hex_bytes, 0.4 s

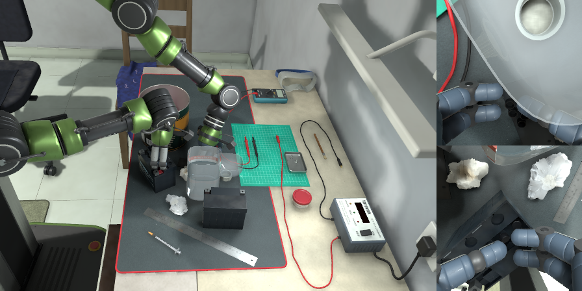R -108 775 758, -6 99 -12, -3 -12 -99, 5, tips 0 -11 129, 12 11 130, -12 11 130. L 31 858 852, 0 100 0, -55 0 -84, 14, tips 0 16 130, 12 -15 131, -12 -15 130. Base. Camera 862, 5 67 74, 100 -7 0

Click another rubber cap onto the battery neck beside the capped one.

8018057E4800800800F438007F9811800800800800800800800800800800800800E3A800800800800800800800800800800800800
